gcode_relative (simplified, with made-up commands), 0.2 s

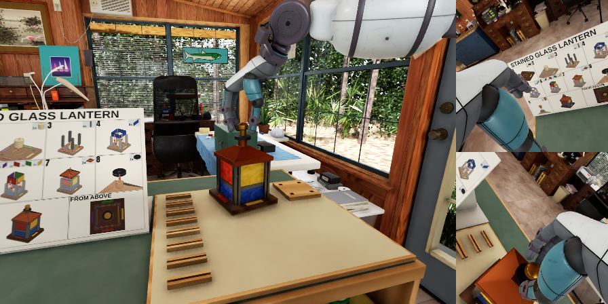R 796 -359 221, -1 -1 -100, 98 18 -1, 38, tips 21 29 154, 34 87 155, 9 87 155. L 739 171 348, 0 0 -100, -100 0 0, 119, tips 22 14 152, 30 -130 154, 6 -130 154. Base. Camera 319 20 311, 79 -55 -26, -57 -82 0

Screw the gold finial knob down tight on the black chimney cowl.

T1 G91 G1 X0.1 Y-0.1 Z0.5 A0.0 B-0.1 C16.6 S38.6
